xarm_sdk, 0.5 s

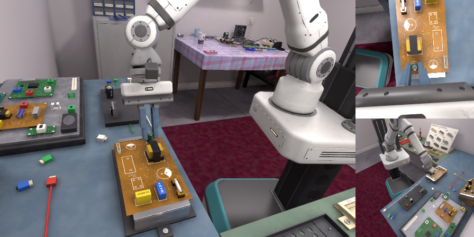R 571 235 64, -10 34 -93, 96 27 0, 14. Camera 566 654 358, -12 -85 -51, -99 8 9
arm.set_servo_cartesian([570.6, 235.0, 64.4, -179.7, -20.8, 105.7])
arm.set_gripper_position(111)

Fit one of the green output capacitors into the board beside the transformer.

arm.set_servo_cartesian([571.1, 235.1, 58.8, -179.8, -20.8, 105.7])
arm.set_gripper_position(2)
